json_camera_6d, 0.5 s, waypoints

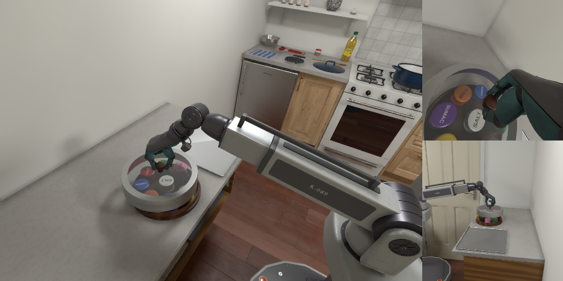R -175 85 784, -9 80 60, -99 -10 -2, 25, tips 15 24 122, 24 64 123, 6 64 123, -8 29 64, -17 31 56. Camera 1565, 9 -80 -60
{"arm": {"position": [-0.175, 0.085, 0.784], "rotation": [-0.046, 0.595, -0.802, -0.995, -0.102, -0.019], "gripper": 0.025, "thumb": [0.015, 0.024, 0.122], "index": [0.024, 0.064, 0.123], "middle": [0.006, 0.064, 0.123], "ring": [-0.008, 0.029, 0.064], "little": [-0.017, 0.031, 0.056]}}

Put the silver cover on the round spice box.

{"arm": {"position": [-0.160, 0.092, 0.817], "rotation": [-0.047, 0.598, -0.800, -0.995, -0.099, -0.016], "gripper": 0.010, "thumb": [0.017, 0.042, 0.117], "index": [0.022, 0.055, 0.121], "middle": [0.006, 0.057, 0.120], "ring": [-0.008, 0.029, 0.063], "little": [-0.017, 0.031, 0.057]}}
